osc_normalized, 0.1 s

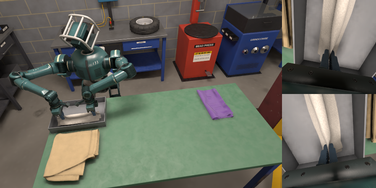R 422 -190 872, 1 1 -100, 100 5 1, 4. L 413 32 873, 1 0 -100, -100 -5 -1, 5. Base. Camera 1258 351 1823, -73 2 -69, 8 100 -5

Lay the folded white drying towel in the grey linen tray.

[-0.014, 0.000, -0.017, 0.000, 0.000, 0.000, 0.98, -0.013, 0.000, -0.017, 0.000, 0.000, 0.000, 0.93, 0.000, 0.000, 0.000]
